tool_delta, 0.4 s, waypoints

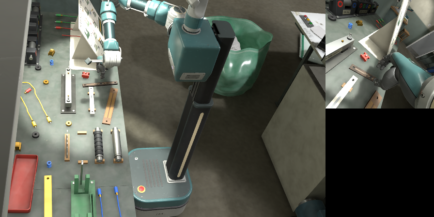R -72 1312 1445, -1 100 3, -30 -3 95, 34, tips 15 22 124, 23 71 126, 6 71 126, -10 40 66, -22 39 59. Base. Camera 1389, 13 72 69, 98 -18 0

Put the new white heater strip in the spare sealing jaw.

R523456450500502445501t500500500i500500500m500500500r500500500l500500499 B500500500
